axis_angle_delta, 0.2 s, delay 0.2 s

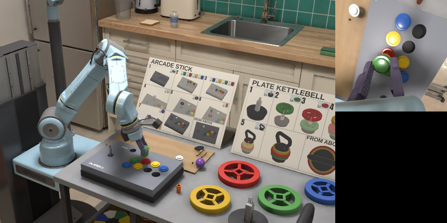R 576 -93 114, 34 20 -92, 50 -87 0, 32. Camera 1314 -1195 912, -45 77 -44, 86 51 1

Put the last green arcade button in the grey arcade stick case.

position: 3.9 -4.3 -1.2; rotation: -0.27 -0.70 -0.67 0.6; gripper: 2.3
